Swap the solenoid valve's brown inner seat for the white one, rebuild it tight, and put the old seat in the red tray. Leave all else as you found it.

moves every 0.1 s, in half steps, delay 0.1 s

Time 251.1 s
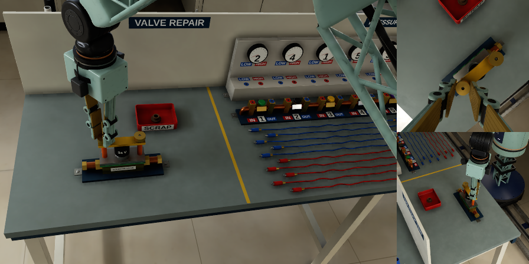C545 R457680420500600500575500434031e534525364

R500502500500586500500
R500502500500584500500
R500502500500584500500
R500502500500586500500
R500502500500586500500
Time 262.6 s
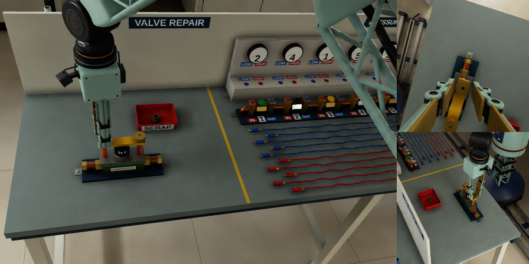C545 R457680420500600500456500590041e534525364

R500500500500416500500
R500500500500418500500
R500500500501418502500
R500500500501416502500
R502500499500416500500
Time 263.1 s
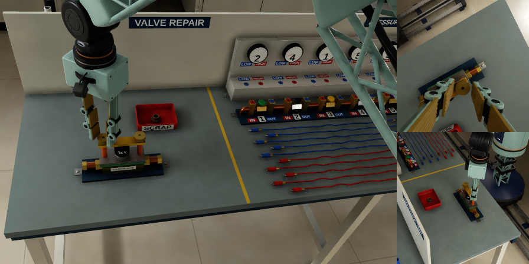C545 R457680420500600500406500534041e534525364

R500500500500416500500
R500500500500428500460
R500500500500486500500
R500500500500546500500
R500500500500578500500
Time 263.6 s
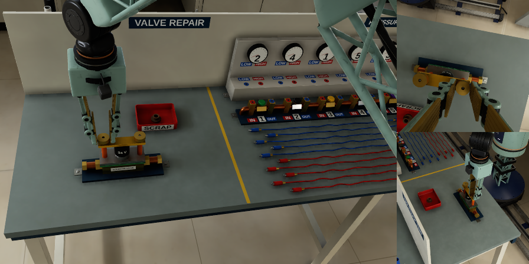C545 R457680420500600500403500478031e534525364

R500500500500586500500
R500500500500586500500
R500500500500584500500
R500500500500584500500
R500500500500584500500
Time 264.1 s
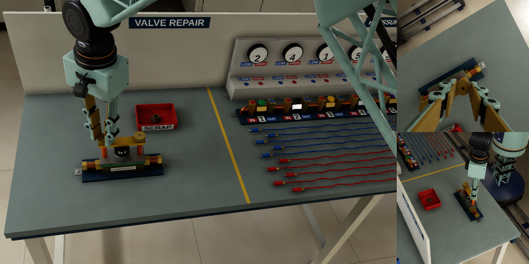C545 R457680420500600500413500550031e534525364

R500500500500584500500
R500500500500584500500
R500500500500584500500
R500500500500584500500
R500500500500582500500
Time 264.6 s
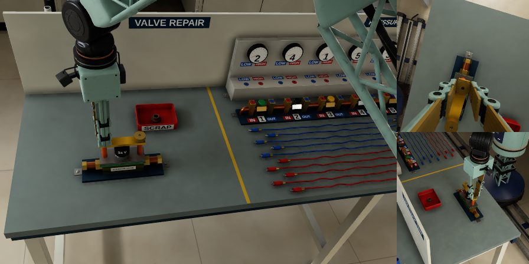C545 R457680420500600500472500596031e534525363

R500500500500584500500
R500500500500584500500
R500500500500584500500
R500500500500584500500
R500500500500582500500
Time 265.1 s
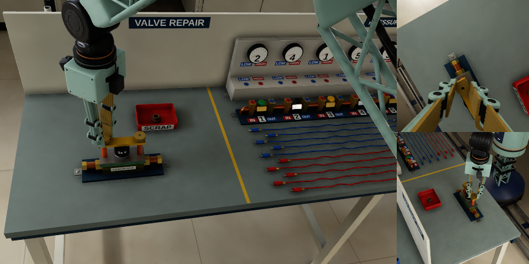C545 R457680420500600500546500589031e534525363

R500500500500582500500
R500500500500584500500
R500500500500584500500
R500500500500584500500
R500500500500584500500
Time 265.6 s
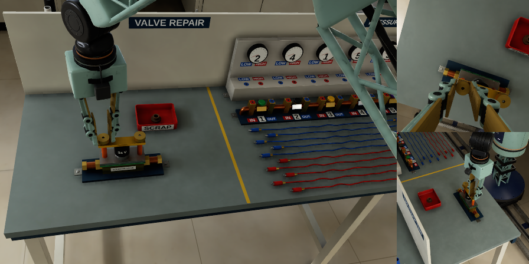C545 R457680420500600500595500532031e534525364

R500500500500584500500
R500500500500584500500
R500500500500584500500
R500500500500582500500
R500500500500584500500
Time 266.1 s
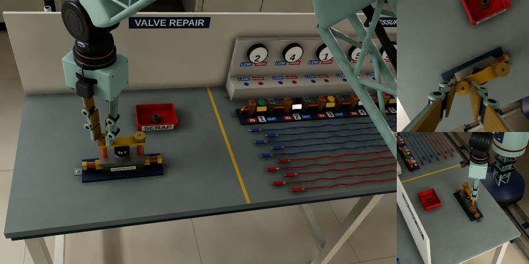C545 R457680420500600500591500458031e534525364

R500500500500582500500
R500500500500584500500
R500500500500584500500
R500500500500584500500
R500500500500584500500
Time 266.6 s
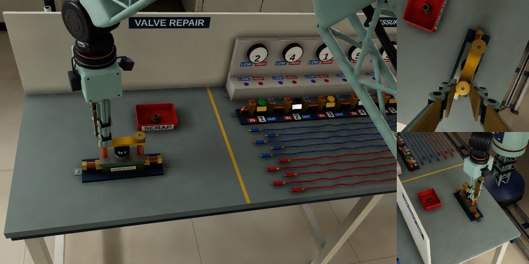C545 R457680420500600500536500407031e534525364

R500500500500584500500
R500500500500584500500
R500500500500578500500
R500500500500548500500
R500500500500518500500
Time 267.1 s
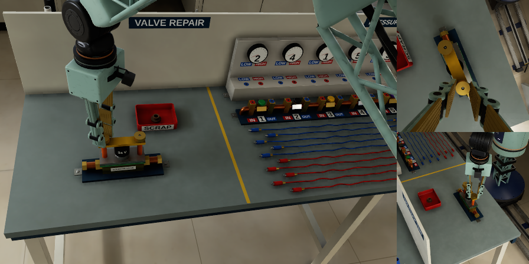C545 R457680420500600500462500407031e534525364

hold
hold
R500500500500466500510
R500500500500432500500
R500500500500416500500
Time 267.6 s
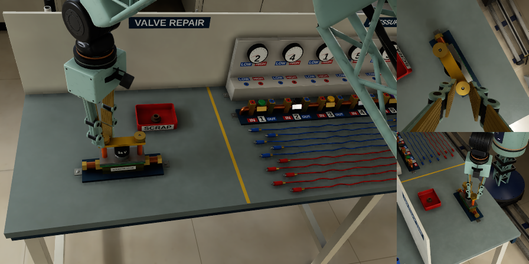C545 R457680420500600500463500407031e534525364

R500500500500416500500
R500500500500416500500
R500500500500416500500
R500500500500416500500
R500500500500416500500
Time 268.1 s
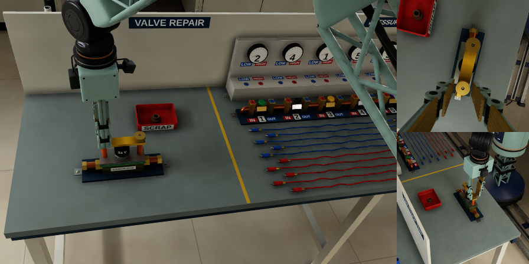C545 R457680420500600500538500407041e534525364

R500500500500416500500
R500500500500416500500
R500500500500418500500
R500500500500418500500
R500500500500416500500
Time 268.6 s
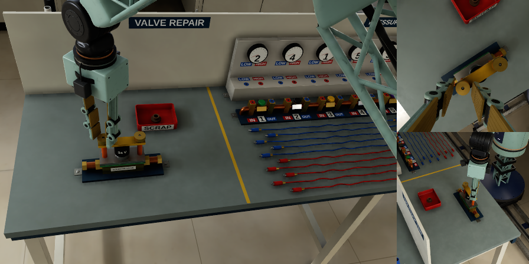C545 R457680420500600500591500459041e534525364

R500500500500416500500
R500500500500416500500
R500500500500416500500
R500500500500418500500
R500500500500418500500
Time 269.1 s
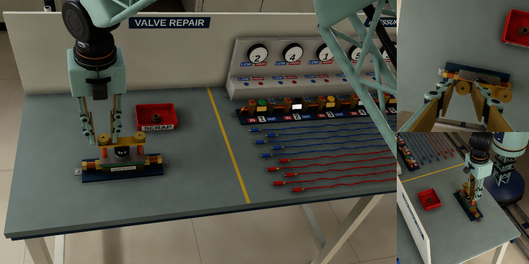C545 R457680420500600500594500534041e534525364

R500500500500418500500
R500500500500416500500
R500500500500416500500
R500500500500416500500
R500500500500416500500
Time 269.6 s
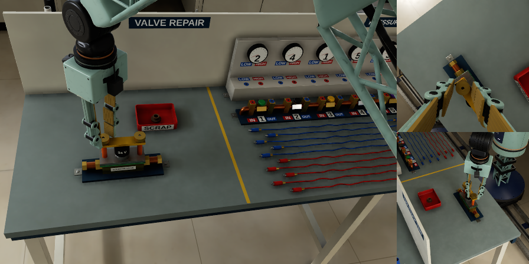C545 R457680420500600500544500590041e534525364

R500500500500418500500
R500500500500418500500
R500500500500416500500
R500500500500416500500
R500500500500416500500
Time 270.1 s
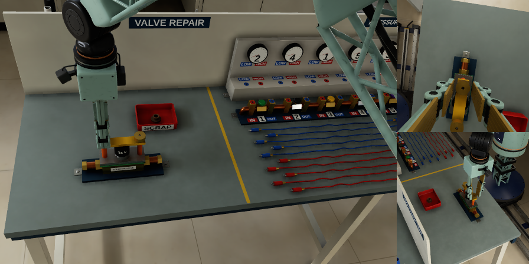C545 R457680420500600500470500595041e534525364

R500500500500418500500
R500500500500418500500
R500500500500416500500
R500500500500416500500
R500500500500418500500
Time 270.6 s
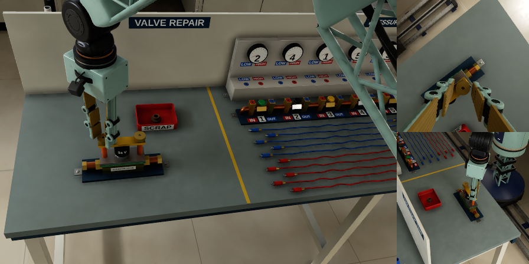C545 R457680420500600500412500548041e534525364

R500500500501418502500
R500500500501416502500
R500500500500428500460
R500500500500484500500
R500500500500546500500
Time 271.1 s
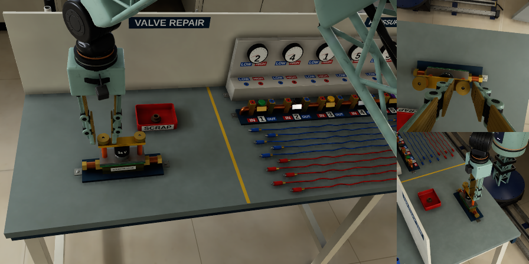C545 R457680420500600500403500477041e534525364

R502500499500580500500
R500500500500584500500
R500500500500584500500
R500500500500584500500
R500500500500584500500
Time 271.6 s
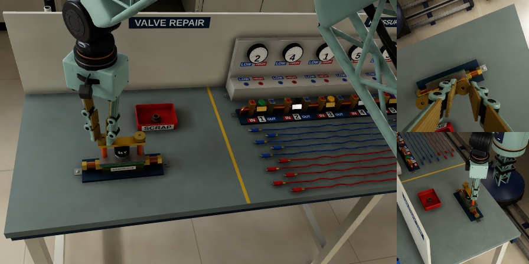C545 R457680420500600500407500536030e534525364

R500500500500582500500
R500500500500584500500
R500500500500584500500
R500500500500584500500
R500500500500584500500
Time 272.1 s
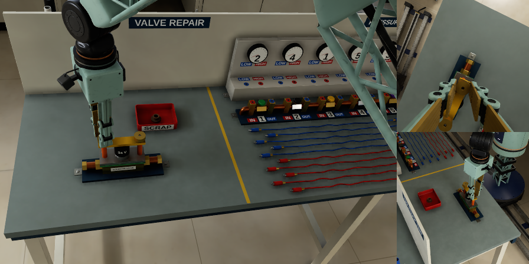C545 R457680420500600500458500591030e534525363

R500500500500584500500
R500500500500584500500
R500500500500584500500
R500500500500582500500
R500500500500582500500
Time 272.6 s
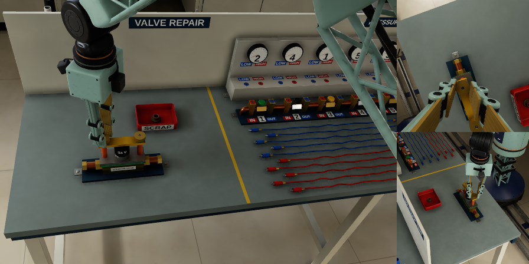C545 R457680420500600500532500595030e534525363

R500500500500584500500
R500500500500584500500
R500500500500584500500
R500500500500584500500
R500500500500584500500
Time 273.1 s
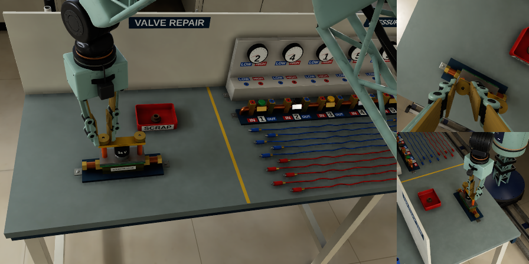C545 R457680420500600500589500546030e534525364

R500500500500584500500
R500500500500584500500
R500500500500582500500
R500500500500582500500
R500500500500584500500
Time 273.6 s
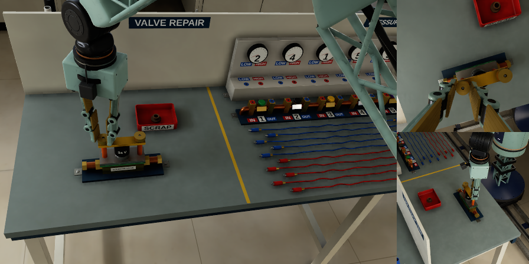C545 R457680420500600500596500472030e534525364

R500500500500584500500
R500500500500584500500
R500500500500584500500
R500500500500582500500
R500500500500584500500
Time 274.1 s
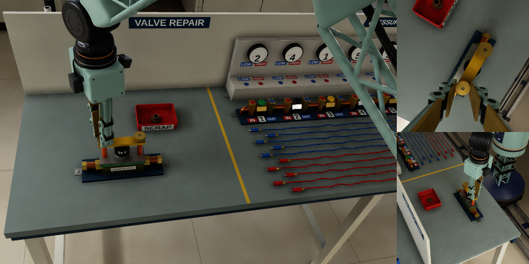C545 R457680420500600500550500413030e534525364

R500500500500584500500
R500500500500584500500
R500500500500582500500
R500500500500578500500
R500500500500550500500
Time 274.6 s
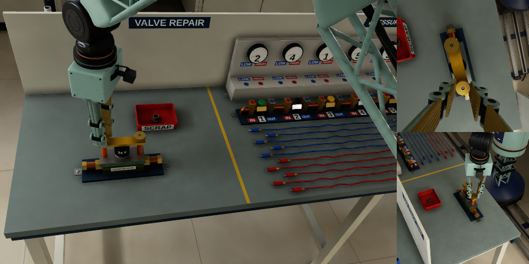C545 R457680420500600500476500403030e534525364

hold
hold
hold
R500500500500466500510
R500500500500432500500
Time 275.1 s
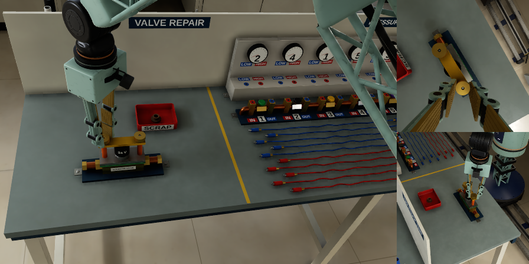C545 R457680420500600500455500411030e534525364

R500500500500416500500
R500500500500416500500
R500500500500416500500
R500500500500416500500
R500500500500416500500
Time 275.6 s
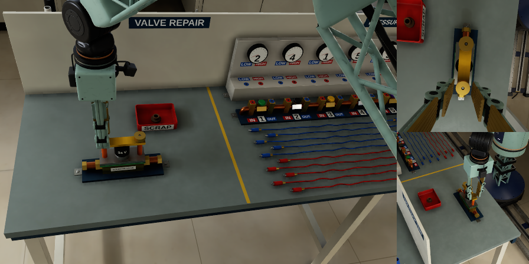C545 R457680420500600500523500403041e534525364

R500500500500416500500
R500500500500416500500
R500500500500418500500
R500500500500418500500
R500500500500418500500
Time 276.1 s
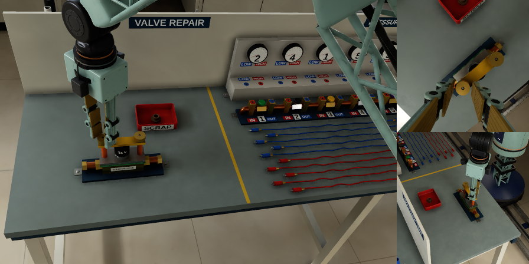C545 R457680420500600500584500446041e534525364

R500500500500416500500
R500500500500416500500
R500500500500416500500
R500500500500418500500
R500500500500418500500
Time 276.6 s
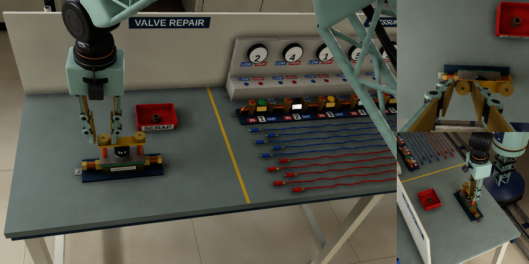C545 R457680420500600500598500519041e534525364

R500500500500416500500
R500500500500416500500
R500500500500418500500
R500500500500418500500
R500500500500416500500
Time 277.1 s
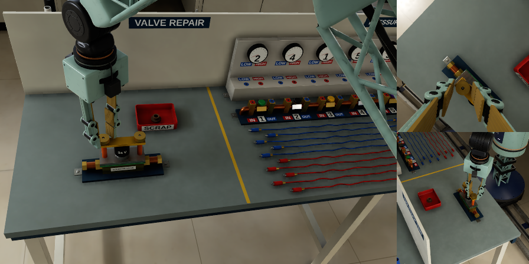C545 R457680420500600500558500582041e534525364

R500500500500416500500
R500500500500416500500
R500500500500416500500
R500500500500416500500
R500500500500418500500
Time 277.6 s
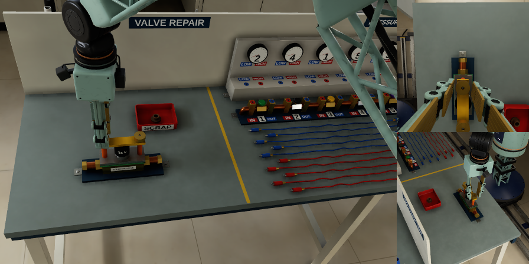C545 R457680420500600500485500599041e534525364

R500500500500418500500
R500500500500416500500
R500500500500416500500
R500500500500416500500
R500500500500416500500
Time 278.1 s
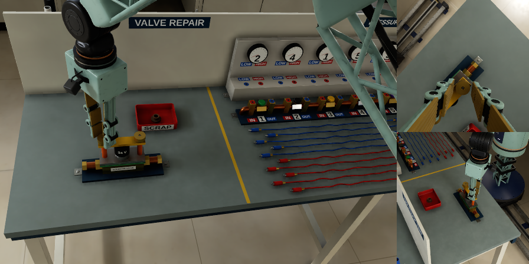C545 R457680420500600500421500561041e534525364

R500500500500418500500
R500500500500418500500
R500500500500416500500
R500500500500428500460
R500500500500484500500
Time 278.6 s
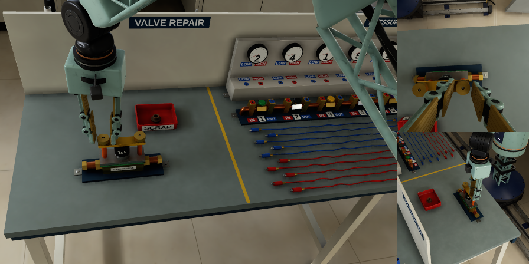C545 R457680420500600500401500489041e534525364

R500500500500546500500
R500500500500580500500
R500500500500586500500
R500500500500586500500
R500500500500584500500
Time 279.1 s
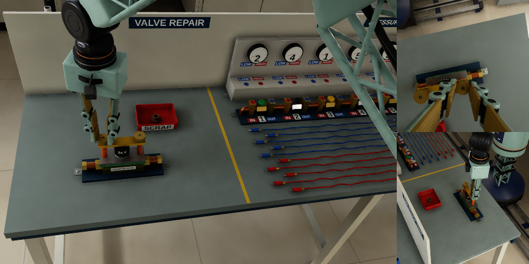C545 R457680420500600500402500521030e534525364

R500500500500582500500
R500500500500584500500
R500500500500584500500
R500500500500584500500
R500500500500584500500
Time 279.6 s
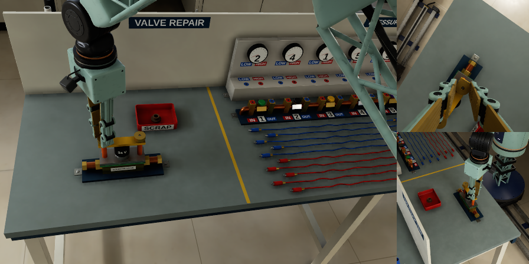C545 R457680420500600500444500583030e534525364

R500500500500584500500
R500500500500584500500
R500500500500582500500
R500500500500582500500
R500500500500584500500
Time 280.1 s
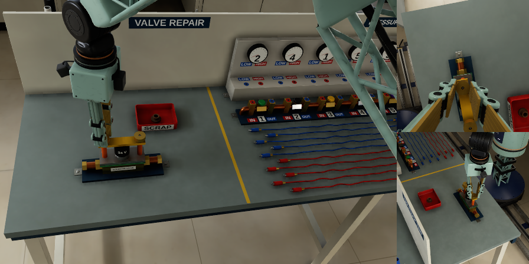C545 R457680420500600500517500599030e534525364

R500500500500584500500
R500500500500584500500
R500500500500584500500
R500500500500584500500
R500500500500584500500
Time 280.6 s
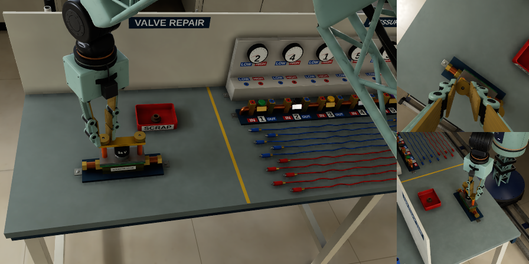C545 R457680420500600500581500559030e534525364

R500500500500584500500
R500500500500582500500
R500500500500582500500
R500500500500584500500
R500500500500584500500
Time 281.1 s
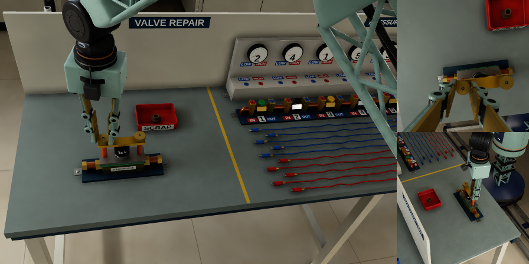C545 R457680420500600500599500488030e534525364

R500500500500584500500
R500500500500586500500
R500500500500586500500
R500500500500586500500
R500500500500588500500
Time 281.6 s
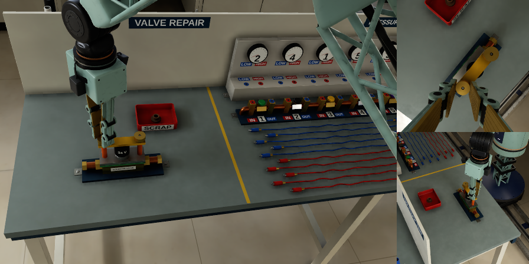C545 R457680420500600500564500423031e534525364

R500500500500586500500
R500500500500584500500
R500500500500584500500
R500500500500588500500
R500500500500582500500
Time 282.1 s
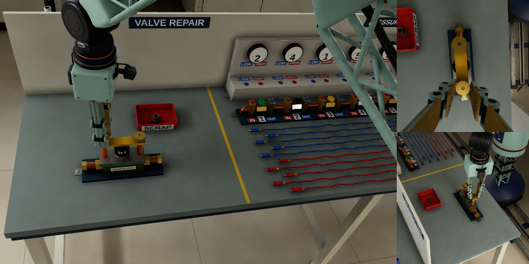C545 R457680420500600500492500400031e534525364

R500500500500550500500
hold
hold
hold
R500500500500502500515
hold
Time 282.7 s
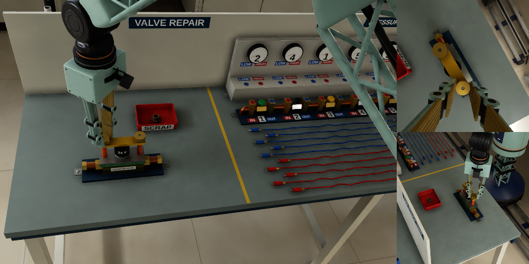C545 R457680420500600500456500410031e534526364

hold
hold
hold
hold
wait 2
R500484500
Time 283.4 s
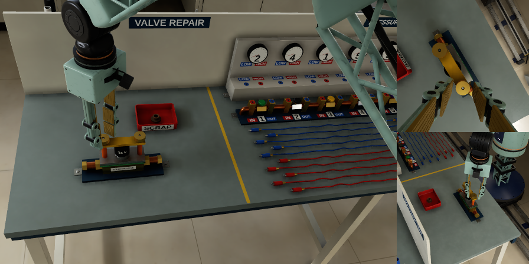C545 R457680420500600500455500410046e534526364

R502464499
R503434498
R506416494
R516408488
R524412481
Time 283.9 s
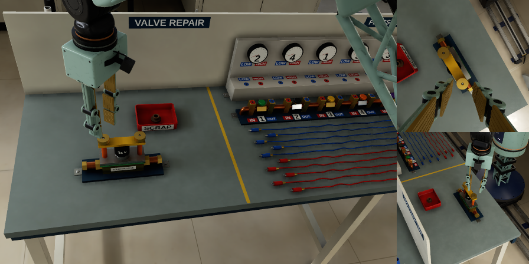C545 R458666419500600500455500410046e538519361

R523432484
R514454489
R507480496
hold
hold
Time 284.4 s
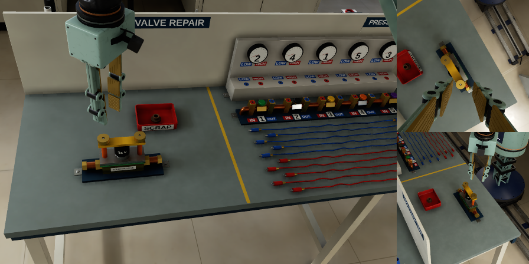C545 R462652416500600500455500410046e545509355

hold
hold
hold
hold
hold
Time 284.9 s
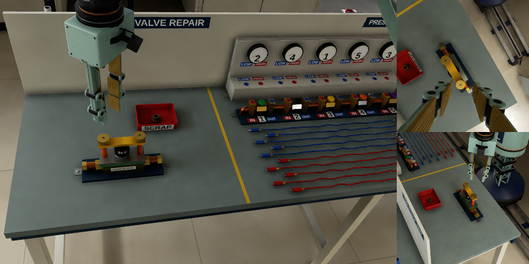C545 R462653416500600500455500410046e545510355

hold
hold
hold
hold
hold
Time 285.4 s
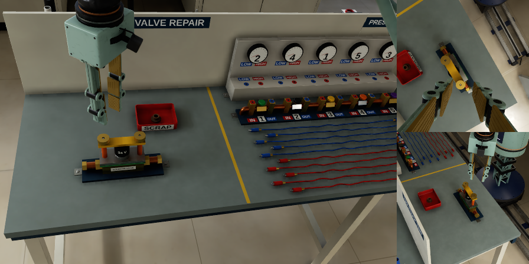C545 R462653416500600500455500410046e545510355

done
